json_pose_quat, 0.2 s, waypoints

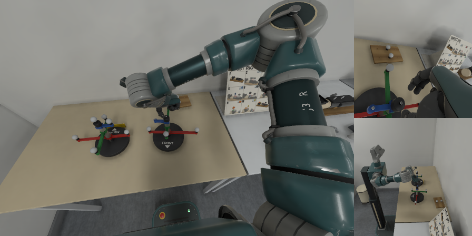R 478 -17 229, 1 -1 -100, 73 -68 1, 38, tips 15 20 124, 24 73 125, 6 73 125, -10 41 66, -21 40 59. Base. Head -8 52. Camera 127 -13 631, 61 -8 -79, -14 -99 0
{"arm": {"position": [0.478, -0.017, 0.229], "rotation": [0.005, 0.917, 0.398, 0.005], "gripper": 0.038, "thumb": [0.015, 0.020, 0.124], "index": [0.024, 0.073, 0.125], "middle": [0.006, 0.073, 0.125], "ring": [-0.010, 0.041, 0.066], "little": [-0.021, 0.040, 0.059]}, "base": [0.000, 0.000, 0.000], "head": [-0.139, 0.907]}

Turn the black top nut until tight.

{"arm": {"position": [0.477, -0.016, 0.223], "rotation": [0.002, 0.916, 0.402, 0.002], "thumb": [0.015, 0.021, 0.124], "little": [-0.022, 0.040, 0.058]}, "head": [-0.138, 0.907]}
